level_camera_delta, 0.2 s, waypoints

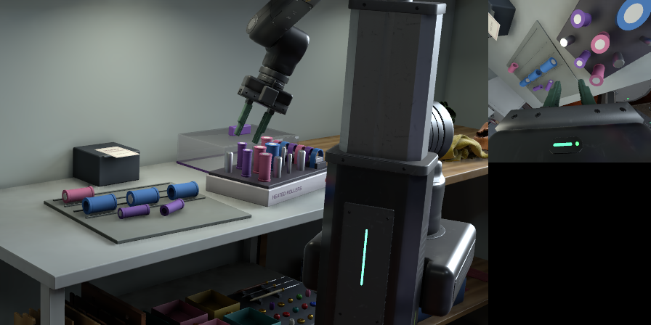R 28 361 1770, -36 91 -19, 91 38 13, 34. Base. Camera 514, 1 23 97, 100 -6 0

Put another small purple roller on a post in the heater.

R472515474485510497499 B500500500
